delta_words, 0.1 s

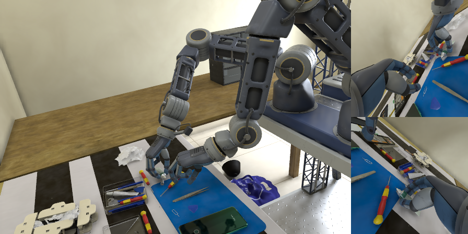R -106 527 717, 12 96 -25, -89 -1 -46, 16, tips 12 26 104, 20 54 105, 6 54 105, -8 35 48. L -32 462 593, -34 94 2, 94 34 -1, 24, tips 13 -21 105, 20 -57 105, 5 -57 105, -8 -34 56. Camera 1225, -5 42 91, 99 11 0

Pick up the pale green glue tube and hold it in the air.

R left 1 up 26 away 4 tipnear 6 cw 2 tipright 2 close 15t501508498i500496499m500495498r500500500 L right 0 open 1t500500499i500500500m500500500r500500500
